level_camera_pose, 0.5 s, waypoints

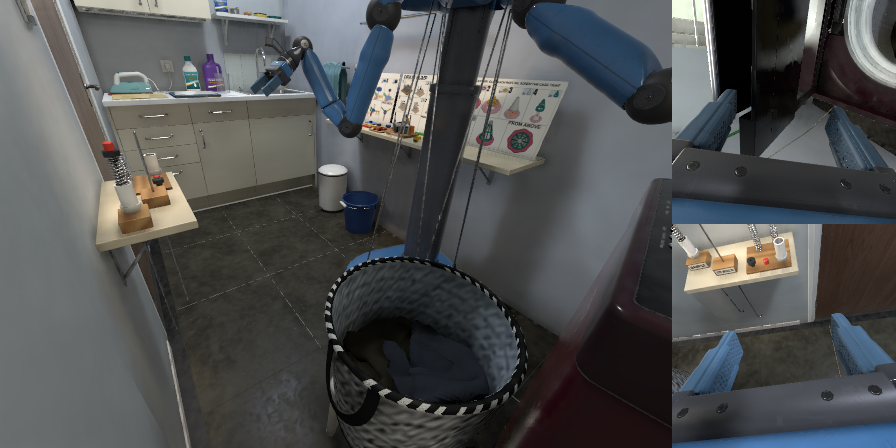R -267 82 1103, -65 60 -47, -59 0 81, 94. L 766 -112 289, 44 60 -67, -33 80 50, 94. Base. Camera 1135, 1 49 87, 100 -2 0
R433520526435560453441500581094 L692472322544560433467580550094 B500500500

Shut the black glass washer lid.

R433520525 L690473322542561433468579552082
